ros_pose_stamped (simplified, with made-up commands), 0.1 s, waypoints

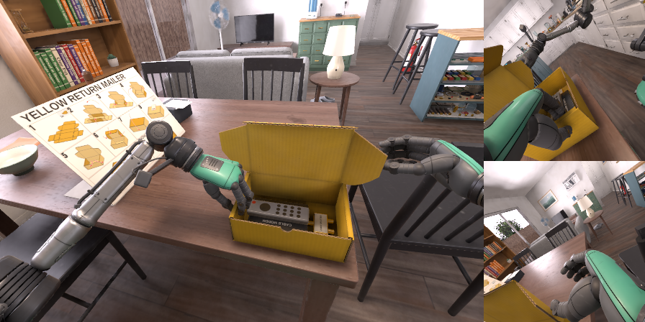R 623 -119 912, 21 95 -25, 98 -20 6, 48, tips 15 15 124, 21 78 125, 4 79 125, -13 79 122, -28 81 110. L 502 167 813, 1 -25 -97, 0 97 -25, 3, tips 14 -39 123, 20 -57 125, 5 -57 125, -10 -43 56, -22 -41 51. Base. Head 18 22. Camera 206 29 1187, 75 29 -60, 30 -95 -8
right_pose: {position: {x: 0.6233, y: -0.1192, z: 0.9121}, orientation: {x: -0.600, y: -0.513, z: -0.490, w: 0.369}}
right_gripper: {position: 0.0482}
right_thumb: {thumb_x: 0.0153, thumb_y: 0.0152, thumb_z: 0.1242}
right_index: {index_x: 0.0211, index_y: 0.0780, index_z: 0.1251}
right_middle: {middle_x: 0.0038, middle_y: 0.0786, middle_z: 0.1252}
right_ring: {ring_x: -0.0126, ring_y: 0.0789, ring_z: 0.1217}
right_little: {little_x: -0.0276, little_y: 0.0807, little_z: 0.1096}
left_pose: {position: {x: 0.5023, y: 0.1667, z: 0.8134}, orientation: {x: 0.000, y: 0.992, z: -0.125, w: 0.005}}
left_gripper: {position: 0.0030}
left_thumb: {thumb_x: 0.0142, thumb_y: -0.0389, thumb_z: 0.1231}
left_index: {index_x: 0.0203, index_y: -0.0572, index_z: 0.1252}
left_middle: {middle_x: 0.0050, middle_y: -0.0568, middle_z: 0.1251}
left_ring: {ring_x: -0.0100, ring_y: -0.0428, ring_z: 0.0558}
left_little: {little_x: -0.0218, little_y: -0.0410, little_z: 0.0510}
base: {forward: 0.0000, left: 0.0000, turn_left: 0.000}
head: {pan: 0.313, tilt: 0.386}

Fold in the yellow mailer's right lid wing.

right_pose: {position: {x: 0.6007, y: -0.0998, z: 0.9095}, orientation: {x: -0.615, y: -0.483, z: -0.527, w: 0.332}}
right_gripper: {position: 0.0486}
right_thumb: {thumb_x: 0.0154, thumb_y: 0.0152, thumb_z: 0.1243}
right_index: {index_x: 0.0212, index_y: 0.0777, index_z: 0.1249}
right_middle: {middle_x: 0.0039, middle_y: 0.0796, middle_z: 0.1243}
right_ring: {ring_x: -0.0126, ring_y: 0.0795, ring_z: 0.1214}
right_little: {little_x: -0.0275, little_y: 0.0808, little_z: 0.1096}
left_pose: {position: {x: 0.5032, y: 0.1652, z: 0.8010}, orientation: {x: -0.006, y: 0.992, z: -0.122, w: 0.000}}
left_gripper: {position: 0.0000}
left_thumb: {thumb_x: 0.0200, thumb_y: -0.0733, thumb_z: 0.1041}
left_index: {index_x: 0.0196, index_y: -0.0368, index_z: 0.1161}
left_middle: {middle_x: 0.0043, middle_y: -0.0376, middle_z: 0.1150}
left_ring: {ring_x: -0.0101, ring_y: -0.0430, ring_z: 0.0557}
left_little: {little_x: -0.0214, little_y: -0.0411, little_z: 0.0510}
base: {forward: -0.0003, left: 0.0001, turn_left: 0.000}
head: {pan: 0.304, tilt: 0.398}
